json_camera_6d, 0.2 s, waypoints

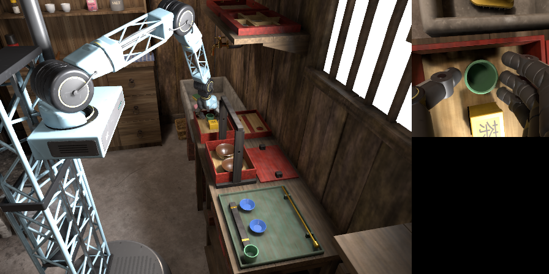R 23 -130 1761, 13 53 84, 99 -14 -6, 56, tips 0 -40 176, 30 38 178, 0 39 178, -30 38 178. Base. Camera 937, -1 -83 -56
{"arm": {"position": [0.023, -0.130, 1.761], "rotation": [-0.086, -0.835, 0.544, 0.988, -0.141, -0.060], "gripper": 0.056, "thumb": [0.000, -0.040, 0.176], "index": [0.030, 0.038, 0.178], "middle": [0.000, 0.039, 0.178], "ring": [-0.030, 0.038, 0.178]}, "base": [0.000, 0.000, 0.000]}

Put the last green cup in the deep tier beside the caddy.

{"arm": {"position": [0.023, -0.155, 1.744], "rotation": [-0.086, -0.835, 0.544, 0.988, -0.141, -0.060], "gripper": 0.056, "thumb": [0.000, -0.041, 0.176], "index": [0.030, 0.039, 0.178], "middle": [0.000, 0.039, 0.178], "ring": [-0.030, 0.038, 0.178]}, "base": [0.000, 0.000, 0.001]}
